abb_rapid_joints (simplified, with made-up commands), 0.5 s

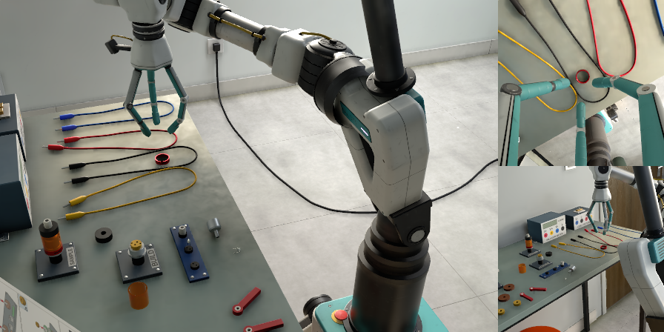R joints 118 58 -70 110 -73 114 32, 480 -227 90, -1 0 -100, -91 -42 0, 40, tips 0 -26 200, 23 13 200, -23 13 200. Torso joints 142. Camera 668 879 766, -27 -77 -57, -94 33 0
MoveAbsJ [118.0,57.7,-70.5,110.4,-73.4,114.5,32.2], v10, fine, tool0;
g_MoveTo 40.2;
Set_thumb [0.0,-26.5,199.7];
Set_index [23.1,13.1,199.5];
Set_middle [-23.0,13.1,199.5];
Set_torso [141.6];

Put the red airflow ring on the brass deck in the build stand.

MoveAbsJ [125.5,59.0,-69.3,114.3,-69.8,115.5,35.9], v80, fine, tool0;
g_MoveTo 40.9;
Set_thumb [0.0,-26.4,199.7];
Set_index [23.6,13.2,199.7];
Set_middle [-23.6,13.2,199.6];
Set_torso [94.2];
